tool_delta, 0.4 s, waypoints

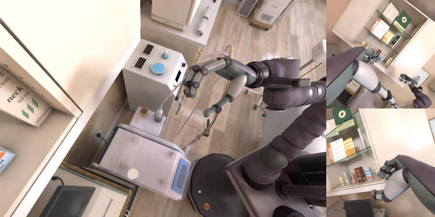R 118 290 155, -69 31 -66, -70 -52 49, 43, tips 15 13 140, 21 71 140, 4 72 141, -12 73 136, -27 76 121. L 443 229 -270, -39 11 91, 90 26 35, 114, tips 15 24 137, 21 -109 141, 4 -109 141, -13 -110 136, -28 -111 118. Camera 1745, 10 90 42, 99 -11 0

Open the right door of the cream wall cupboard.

R432577585475479448503t500498500i500501500m500501499r500500500l500500500 L500499500
